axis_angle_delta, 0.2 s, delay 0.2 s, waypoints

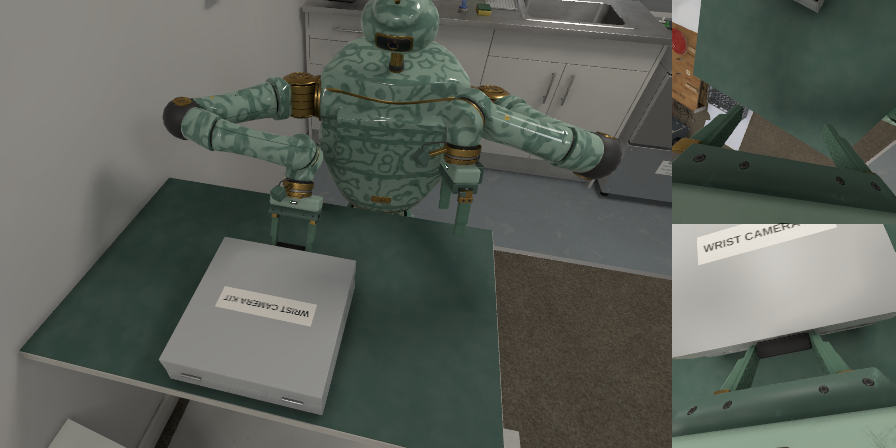R 486 -199 97, 49 -6 -87, -10 -100 1, 70. L 468 140 218, 26 3 -96, -95 -13 -27, 110. Base. Camera 1137 -24 798, -72 -8 -69, -13 99 1

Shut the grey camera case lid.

right position: -0.2 -0.3 -0.4; rotation: -0.12 0.68 0.73 0.8; gripper: 6.3
left position: 0.0 0.0 0.1; rotation: 0.90 -0.43 0.04 0.1
base: 0.0 0.0 0.0
